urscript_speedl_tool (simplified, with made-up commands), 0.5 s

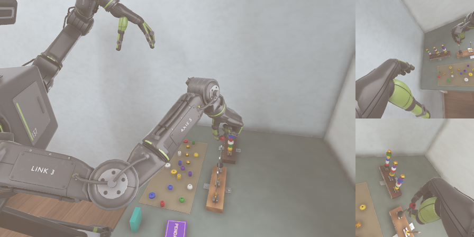R 133 371 570, -8 98 16, 92 1 40, 5, tips 15 32 124, 15 61 125, 7 44 69, -10 41 61, -21 40 56. L -154 105 759, 0 100 0, -97 0 -24, 96, tips 15 12 123, 21 -106 124, 4 -106 125, -13 -107 122, -28 -104 102. Base. Camera 544, -2 47 88, 100 4 0

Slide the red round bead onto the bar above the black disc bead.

right: speedl(in_tool([-0.006, 0.003, 0.039, 0.00, 0.00, 0.00]), a=5)
right: rq_move(255)
right: set_thumb([0.000, 0.000, 0.000])
right: set_index([0.000, 0.000, 0.000])
right: set_middle([0.000, 0.000, 0.000])
right: set_ring([0.000, 0.000, 0.000])
right: set_little([0.000, 0.000, 0.000])
left: speedl(in_tool([0.000, 0.000, 0.000, 0.00, 0.00, 0.00]), a=5)
left: rq_move(0)
left: set_thumb([0.000, 0.000, 0.000])
left: set_index([0.000, 0.000, 0.000])
left: set_middle([0.000, 0.000, 0.000])
left: set_ring([0.000, 0.000, 0.000])
left: set_little([0.000, 0.000, 0.000])
set_base([0.000, 0.000, 0.000])
